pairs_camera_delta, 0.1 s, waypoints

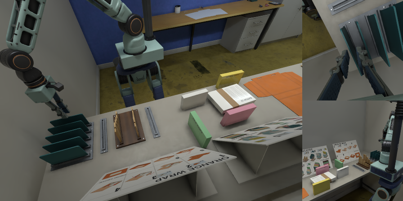R -415 57 646, 9 68 73, 13 72 -68, 20. Base. Camera 638, -8 -68 -73

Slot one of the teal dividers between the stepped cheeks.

position x=-17 y=+6 z=+10 rotation rx=-0.7 ry=-5.0 rz=-4.8 | base forward=+0 left=+0 turn_left=+0.0
